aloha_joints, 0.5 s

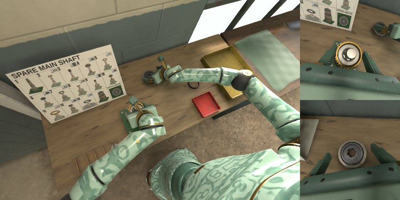R joints 80 23 -90 72 56 -58 -109, 697 -117 64, 65 11 -75, 18 -98 1, 110. L joints 88 36 -86 120 76 -98 -75, 529 97 177, 59 -11 -80, -17 -99 1, 71. Torso joints 289. Base. Camera 369 205 783, 25 -28 -93, -56 -82 10
[1.538, 0.628, -1.498, 2.087, 1.318, -1.714, -1.303, 0.65, 1.398, 0.401, -1.563, 1.251, 0.984, -1.011, -1.899, 1.00, 0.289, 0.000, 0.000, 0.000]

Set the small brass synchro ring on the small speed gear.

[1.512, 0.627, -1.508, 2.082, 1.279, -1.696, -1.308, 0.56, 1.397, 0.399, -1.563, 1.246, 0.983, -1.008, -1.901, 1.00, 0.289, 0.000, 0.000, -0.001]
